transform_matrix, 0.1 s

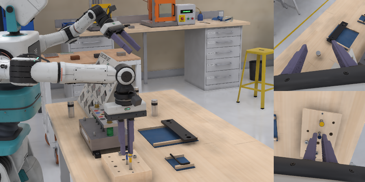R 524 -435 90, 0 0 -100, -95 -30 0, 14. L 555 192 322, 67 -37 -64, -48 -88 0, 72. Base. Camera 557 -1681 636, 0 96 -27, 100 -1 -3
right matrix: 0.303 -0.953 -0.003 0.524 -0.953 -0.303 0.002 -0.435 -0.003 0.002 -1.000 0.090; gripper: 0.014
left matrix: 0.562 -0.479 0.674 0.555 -0.305 -0.878 -0.369 0.192 0.769 0.002 -0.640 0.322; gripper: 0.072
base: 0.000 0.000 0.000

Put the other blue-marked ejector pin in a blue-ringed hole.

right matrix: 0.302 -0.953 -0.002 0.524 -0.953 -0.302 0.003 -0.435 -0.003 0.001 -1.000 0.090; gripper: 0.000
left matrix: 0.562 -0.480 0.674 0.555 -0.305 -0.877 -0.370 0.192 0.769 0.002 -0.639 0.322
